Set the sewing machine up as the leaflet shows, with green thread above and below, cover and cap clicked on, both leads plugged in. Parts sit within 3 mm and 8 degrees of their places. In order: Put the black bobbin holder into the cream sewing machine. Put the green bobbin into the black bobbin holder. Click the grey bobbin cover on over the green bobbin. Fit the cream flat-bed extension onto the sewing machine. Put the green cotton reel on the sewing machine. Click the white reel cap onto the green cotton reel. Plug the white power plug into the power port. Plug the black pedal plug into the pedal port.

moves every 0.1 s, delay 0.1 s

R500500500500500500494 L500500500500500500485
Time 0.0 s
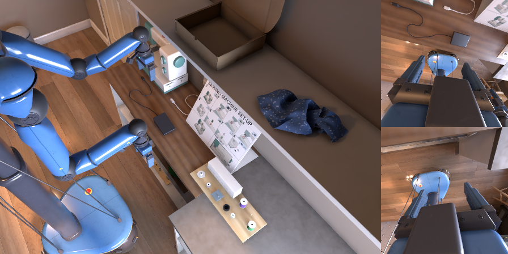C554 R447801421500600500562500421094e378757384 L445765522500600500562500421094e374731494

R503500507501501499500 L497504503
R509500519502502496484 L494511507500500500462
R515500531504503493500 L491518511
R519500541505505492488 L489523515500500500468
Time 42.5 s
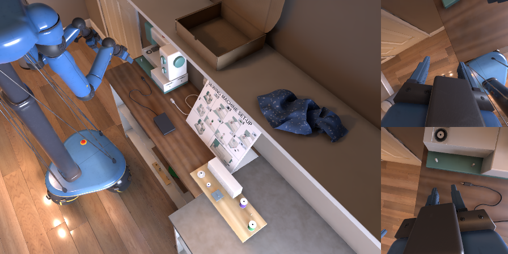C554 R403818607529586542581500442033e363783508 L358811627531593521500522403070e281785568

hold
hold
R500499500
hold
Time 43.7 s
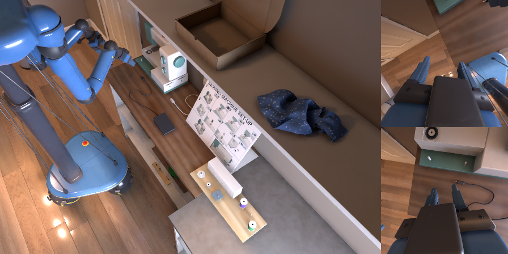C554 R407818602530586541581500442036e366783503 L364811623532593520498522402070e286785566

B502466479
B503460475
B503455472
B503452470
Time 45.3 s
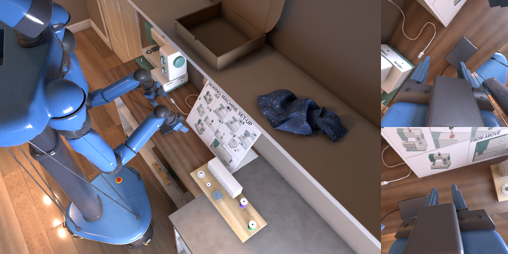C554 R494818472544586525549500413036e414783404 L464811510537593506457522412070e366785494

B503440461
B503443464
B503445466
B503449468
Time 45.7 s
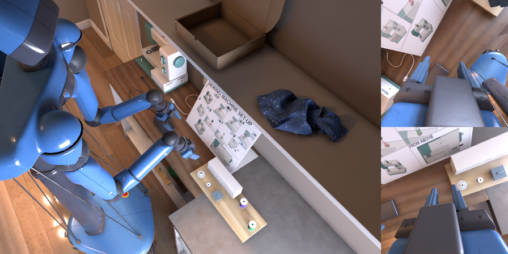C554 R507818432547586520539500408036e419783374 L481811473537593501448522418070e383785469

B503454471
B503458474
B503462476
B502468479
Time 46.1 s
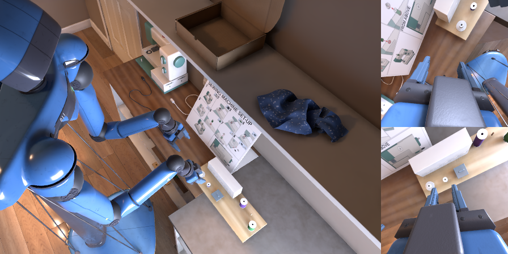C554 R514818401548586516531500405036e421783349 L492811444537593498441522423070e394785448

B502474483
B502479487
B501485491
B500491495
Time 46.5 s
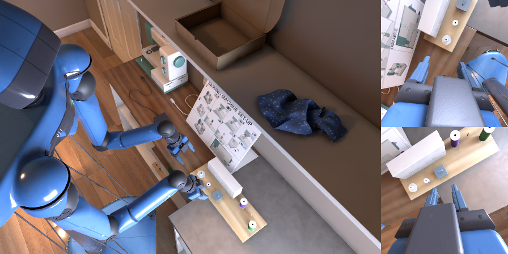C554 R516818384549586514526500403036e421783335 L496811428537593496437523426070e399785435

hold
hold
hold
hold
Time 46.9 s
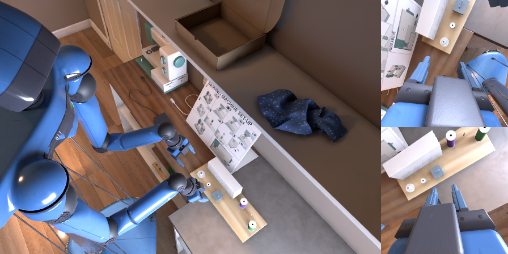C554 R516818382549586513525500403036e421783333 L497811426537593496436522426070e400785432

hold
hold
hold
hold
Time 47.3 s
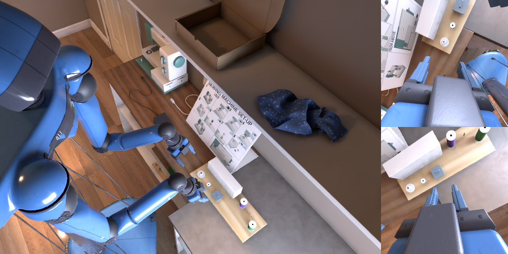C554 R516818382549586513525500403036e421783333 L497811426537593496436522426070e400785432

L501500500
L510501497500501502500
L521502494501503505500
L532503491502504507500
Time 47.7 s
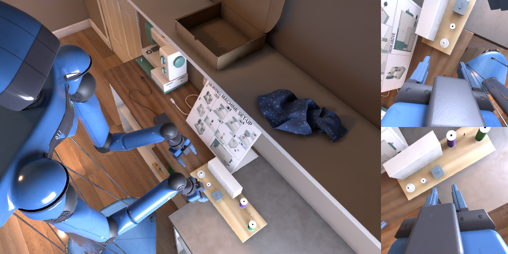C554 R516818382549586513525500403036e421783333 L500812426535593496435521427070e402785432

L539505489502505509500
L542505488502506510500
L543504488502506510500
L542503488502506510500
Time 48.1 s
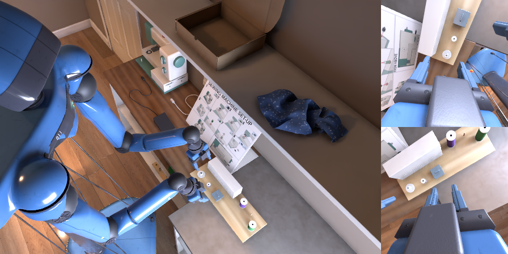C554 R516818382549586513525500403036e421783333 L517814421521598496427513433070e425781430

L541503488502505509500
L541504489502505509500
L539504489502505509500
L531502491502504506500
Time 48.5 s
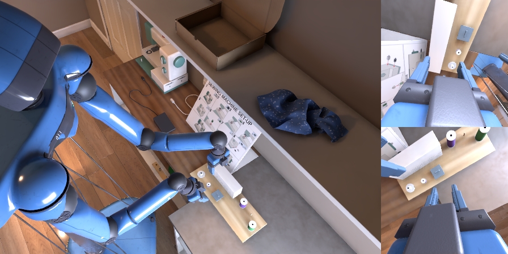C554 R516818382549586513525500403036e421783333 L533816416508600498421505439070e450770427

L522501494501503504500
L511501497500502502500
hold
hold
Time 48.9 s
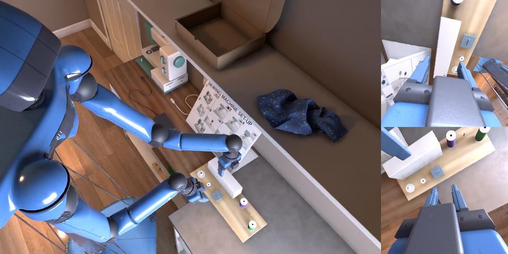C554 R516818382549586513525500403036e421783333 L544817413499600500418499443070e464759424

hold
L499510502
L498521503
L497526504
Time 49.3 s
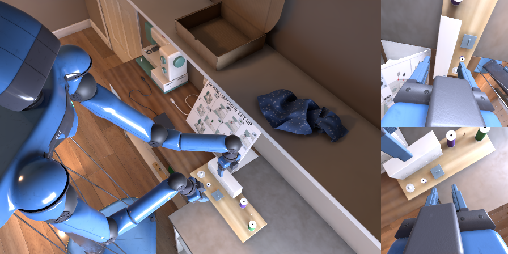C554 R516818382549586513525500403036e421783333 L543818414500600500418500443070e464759424

L497525504
L498522502
L499517501
L500509500
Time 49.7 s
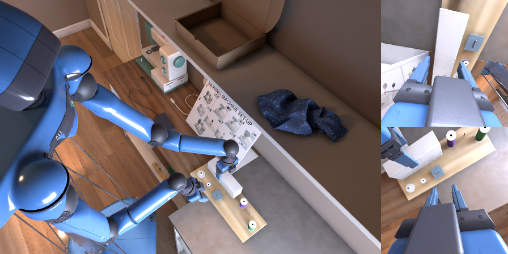C554 R516818382549586513525500403036e421783333 L542831415500600500418499443070e464759425

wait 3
L499500500500500500460
L499500500500500500460
L500500500500500500460
hold
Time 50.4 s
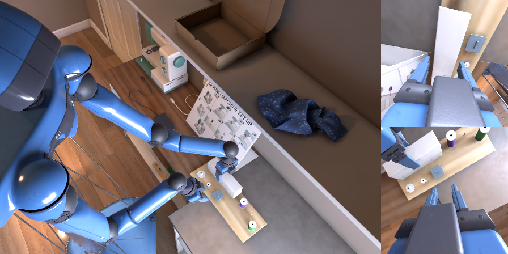C554 R516818382549586513525500403036e421783333 L542832415500600500418500443070e464759425

hold
L500499500500500500460
L499499500500500500490
L500499500500500500490
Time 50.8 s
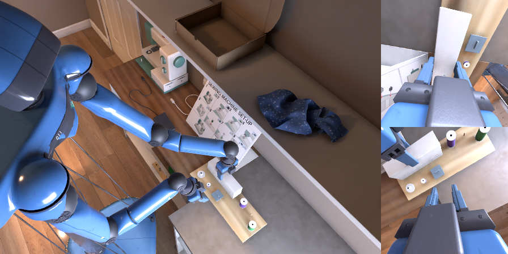C554 R516818382549586513525500403036e421783333 L542832415500600500418500443051e464759425

L500499500500500500490
hold
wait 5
L500499499
hold
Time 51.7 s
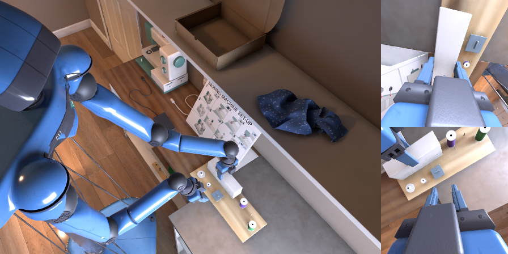C554 R516818382549586513525500403036e421783333 L542832415500600500418500443051e464759425

hold
hold
R507503505500496500500 L498487501
R514508510500492500500 L496475504
R521512514500489500500 L487473515501501499500
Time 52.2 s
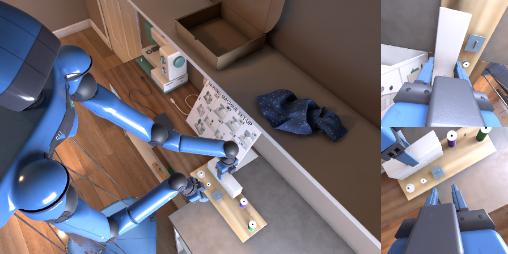C554 R517819383549586514528500404036e422783333 L542830415500600500418500443051e463760425

R526514517500487500500 L477476526501503499500
R528514518500486500500 L470480532500503498500
R526514518500486500500 L467482535500503498500
R520511514500488500500 L464485534501505498500
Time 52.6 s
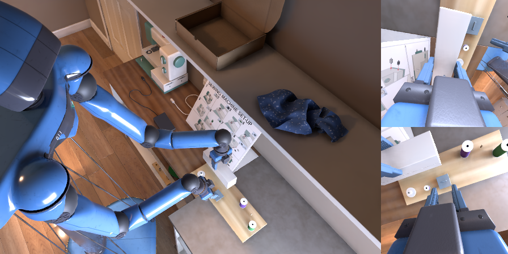C554 R528825390545586523545500411036e432780338 L533819425503600500416502446051e452769429

R514507510500492500500 L463485532502506497500
R507504504500496500500 L461486529502507496500
L459487527502509495500
R499499500 L457489524502511494500
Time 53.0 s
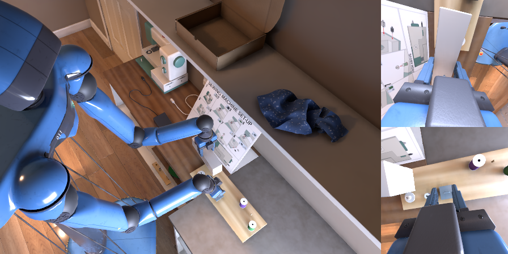C554 R535829395541587528556500417036e440777341 L520813437507600501412507452051e436778434

L456489521502511493500
R500499500 L456490519502511493500
L458491518502512493500
L467493514502510495500
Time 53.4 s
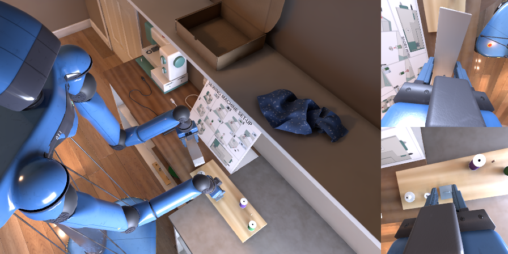C554 R535829395541587528557500418036e440777341 L498808448519598502407519469051e415783435

L477495510502507496500
L488497505
R500500500
hold
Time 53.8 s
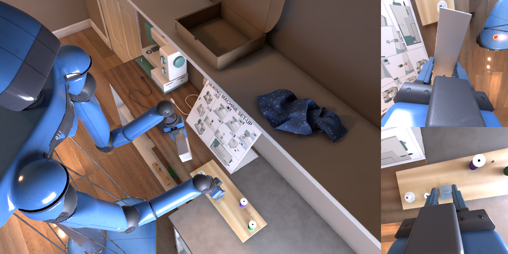C554 R535829395541587528557500417036e440777341 L487805453526597501405526480051e403785433

L500500500
hold
hold
hold
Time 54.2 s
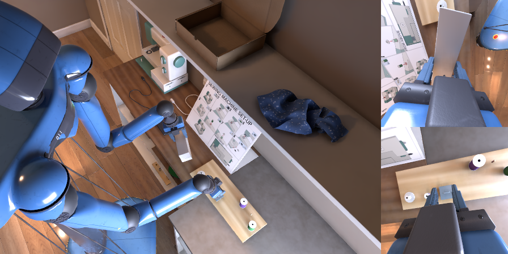C554 R535829395541587528556500417036e440777341 L487806453526597501405525480051e403785433

L499500501
hold
hold
hold
R500509500
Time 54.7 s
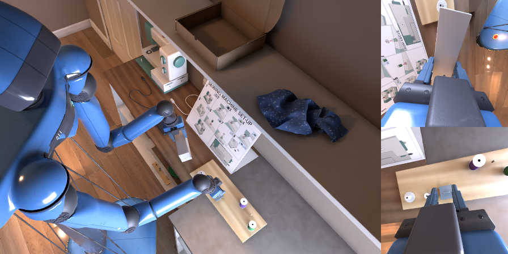C554 R535829395541587528556500417036e440777341 L487806453526597501405525480051e403785433

R501518500500499500500
R501521501
R501521501
R500519500
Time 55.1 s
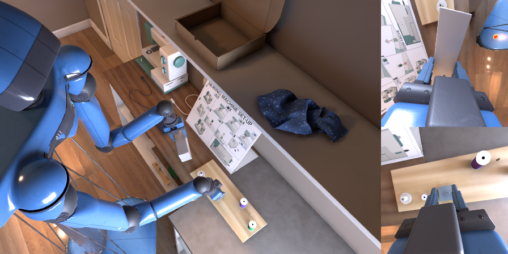C554 R535834395541587529557500418036e441777342 L487806453526597502405525480051e403785433

R499515499
R499508499
R500502500
hold
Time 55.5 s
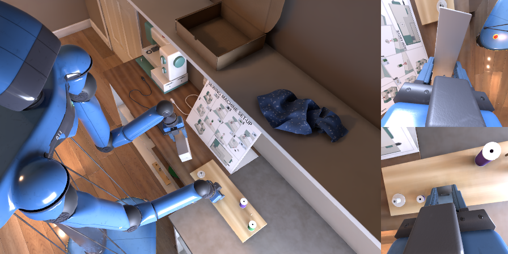C554 R535842395541586529557500418036e441777342 L487806453526597501405525480051e403785433

hold
R500502500500500500464
hold
hold
hold
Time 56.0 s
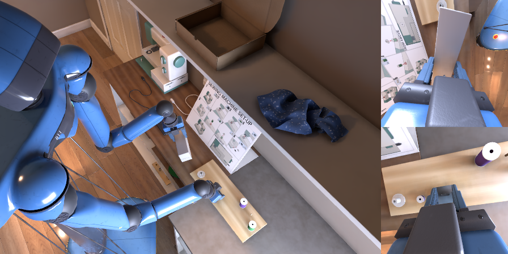C554 R535842395541586529557500418036e441777342 L487806453526597502405525480051e403785433

hold
hold
R499500500
R498489499
R497476498500501500500
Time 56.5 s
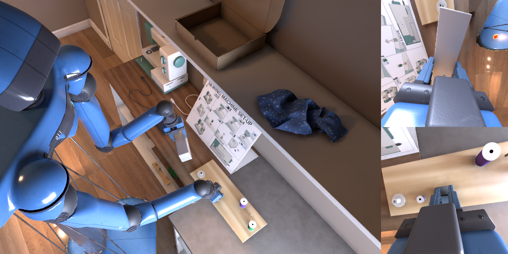C554 R535842395541586529557500418021e441777342 L487806453526597502405525480051e403785433

R490465493500503500500
R481460488500505500500
R476460485500506500500
R475463484500507500500
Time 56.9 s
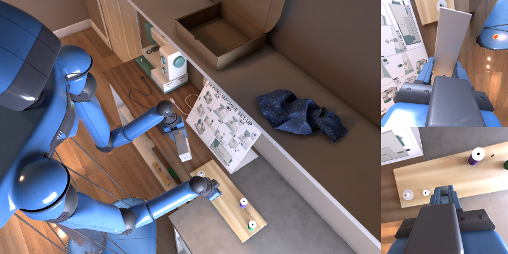C554 R531828392542586527554500416021e435779339 L487806453526597501405525480051e403785433

R479470486500506501500
R485479490500504501500
R493489495
R498496499500501500500
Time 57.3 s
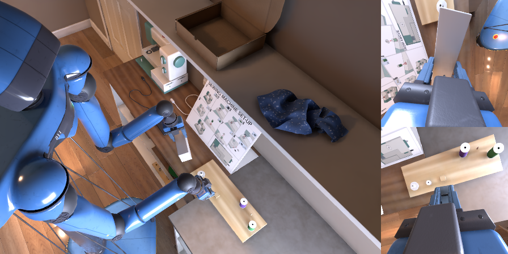C554 R522815386544587524546500411021e427782335 L487806453526597501405525480051e403785433

hold
hold
hold
B500502501
B499505502
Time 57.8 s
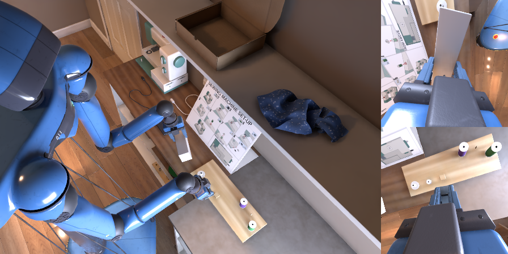C554 R521814386544587523545500411021e427782335 L487806453526597501405525480051e403785433

B498509504
B497513506
B497518508
B496521509
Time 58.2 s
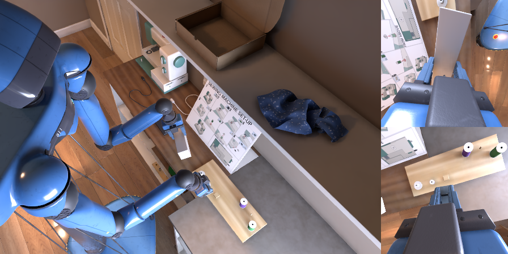C554 R520814391544587524547501411021e427782339 L485806457525597502406525479051e401785437

B496524511
B495528513
B494531514
B493534515
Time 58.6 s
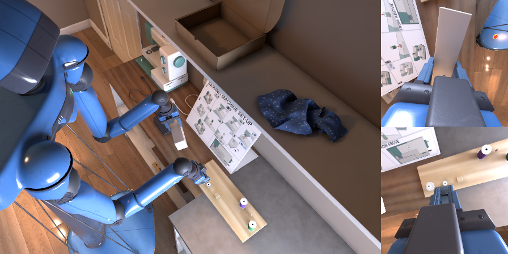C554 R517814406543587525549501413021e425782351 L480806472525597503406525476051e397785448

B493537517
B492540518
B492542519
B491545520
